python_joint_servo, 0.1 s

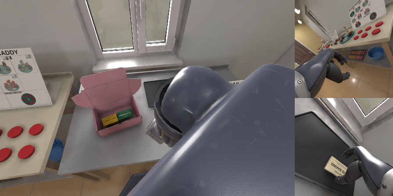R joints 48 22 43 91 6 -76 -49, 200 -648 815, -11 -9 -99, 68 -73 -1, 73, tips 15 3 124, 24 90 125, 7 91 125, -10 40 66, -21 39 59. L joints 31 -2 31 130 50 -90 -44, 354 364 950, 37 0 -93, -93 2 -37, 32, tips 15 -23 124, 24 -70 125, 7 -70 125, -10 -40 67, -21 -39 60. Torso joints 579. Base. Head -56 52. Camera 74 -63 1434, 34 -51 -79, -83 -56 0
right.servo_j([0.842, 0.389, 0.754, 1.591, 0.107, -1.335, -0.857])
right.gripper.move(0.073)
right.move_thumb(0.015, 0.003, 0.124)
right.move_index(0.024, 0.090, 0.125)
right.move_middle(0.007, 0.091, 0.125)
right.move_ring(-0.010, 0.040, 0.066)
right.move_little(-0.021, 0.039, 0.059)
left.servo_j([0.537, -0.040, 0.539, 2.266, 0.879, -1.566, -0.771])
left.gripper.move(0.032)
left.move_thumb(0.015, -0.023, 0.124)
left.move_index(0.024, -0.070, 0.125)
left.move_middle(0.007, -0.070, 0.125)
left.move_ring(-0.010, -0.040, 0.067)
left.move_little(-0.021, -0.039, 0.060)
torso.move(0.579)
base.move(0.000, 0.000, 0.000)
head.move(-0.978, 0.909)

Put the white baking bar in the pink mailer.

right.servo_j([0.833, 0.351, 0.762, 1.547, 0.130, -1.257, -0.860])
left.gripper.move(0.031)
left.move_middle(0.007, -0.069, 0.125)
left.move_ring(-0.010, -0.041, 0.067)
